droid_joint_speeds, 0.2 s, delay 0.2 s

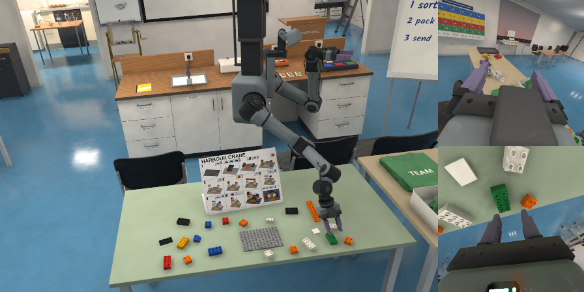R joints 55 -1 69 76 67 -49 -74, 507 -629 829, 34 -28 -90, 87 45 19, 43. L joints 57 2 -18 132 5 -96 13, 518 127 1425, 99 -15 2, -15 -99 3, 94. Torso joints 390. Base. Camera 415 -1946 2014, -27 82 -50, 96 28 -6

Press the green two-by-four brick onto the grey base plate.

[0.00, 0.00, 0.01, 0.00, -0.01, 0.00, 0.01, 0.54, 0.00, 0.00, 0.00, 0.00, 0.00, 0.00, 0.00, 0.00, 0.000, 0.000, 0.000, 0.00]
